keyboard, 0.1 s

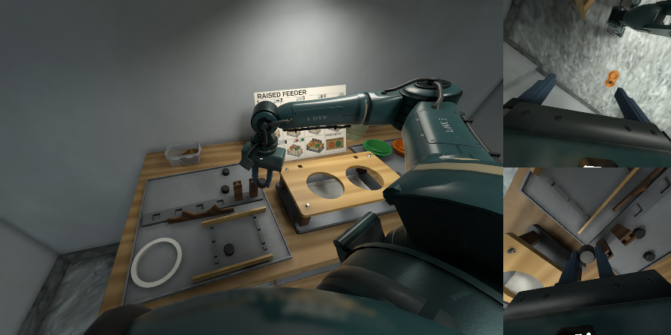R 32 405 388, 0 100 -1, -95 0 31, 29. L -459 258 -135, 0 100 1, 69 1 -72, 110. Base. Head -34 42. Camera 536, 0 67 74, 100 0 0

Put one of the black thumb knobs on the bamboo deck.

R> d11 r5 w12 q4 x29
